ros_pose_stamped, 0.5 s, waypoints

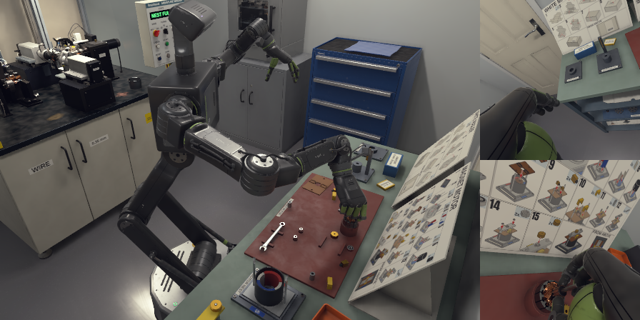R 585 -256 69, -1 0 -100, 47 -88 0, 6, tips 17 32 107, 18 61 109, 6 44 64, -10 41 57, -22 41 52. L 334 303 306, 0 0 -100, -100 0 0, 96, tips 15 12 123, 21 -106 124, 4 -106 125, -13 -107 122, -28 -104 102. Base. Camera 376 -1083 775, -13 84 -53, 99 15 -1
right_pose: {position: {x: 0.5854, y: -0.2559, z: 0.0689}, orientation: {x: -0.970, y: -0.244, z: 0.003, w: 0.001}}
right_gripper: {position: 0.0056}
right_thumb: {thumb_x: 0.0170, thumb_y: 0.0319, thumb_z: 0.1070}
right_index: {index_x: 0.0183, index_y: 0.0605, index_z: 0.1088}
right_middle: {middle_x: 0.0060, middle_y: 0.0445, middle_z: 0.0642}
right_ring: {ring_x: -0.0101, ring_y: 0.0406, ring_z: 0.0574}
right_little: {little_x: -0.0215, little_y: 0.0406, little_z: 0.0524}
left_pose: {position: {x: 0.3338, y: 0.3032, z: 0.3055}, orientation: {x: 0.708, y: -0.707, z: -0.001, w: 0.001}}
left_gripper: {position: 0.0960}
left_thumb: {thumb_x: 0.0150, thumb_y: 0.0120, thumb_z: 0.1231}
left_index: {index_x: 0.0211, index_y: -0.1057, index_z: 0.1242}
left_middle: {middle_x: 0.0040, middle_y: -0.1062, middle_z: 0.1253}
left_ring: {ring_x: -0.0126, ring_y: -0.1069, ring_z: 0.1215}
left_little: {little_x: -0.0282, little_y: -0.1044, little_z: 0.1022}
base: {forward: 0.0000, left: 0.0000, turn_left: 0.000}

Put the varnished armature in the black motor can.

right_pose: {position: {x: 0.5849, y: -0.2561, z: 0.0892}, orientation: {x: -0.970, y: -0.244, z: 0.002, w: 0.001}}
right_gripper: {position: 0.0000}
right_thumb: {thumb_x: 0.0203, thumb_y: 0.0539, thumb_z: 0.0936}
right_index: {index_x: 0.0229, index_y: 0.0387, index_z: 0.0935}
right_middle: {middle_x: 0.0060, middle_y: 0.0447, middle_z: 0.0632}
right_ring: {ring_x: -0.0101, ring_y: 0.0433, ring_z: 0.0557}
right_little: {little_x: -0.0219, little_y: 0.0415, little_z: 0.0506}
left_pose: {position: {x: 0.3334, y: 0.3032, z: 0.3058}, orientation: {x: 0.708, y: -0.707, z: -0.001, w: 0.002}}
base: {forward: 0.0001, left: 0.0001, turn_left: 0.000}
